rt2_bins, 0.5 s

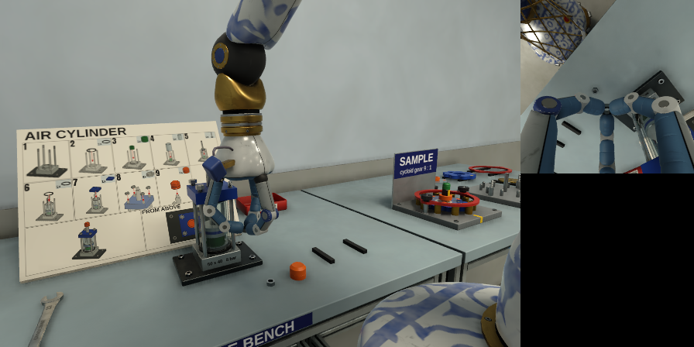R 402 144 951, 0 1 -100, 98 18 0, 8, tips 0 -12 131, 10 6 132, -11 6 131. Base. Camera 25 334 1126, 85 -49 -20, -51 -86 -4

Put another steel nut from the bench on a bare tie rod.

0 161 121 189 127 128 153 255 128 128 128 128 128 128 128 128 128 128 128 128
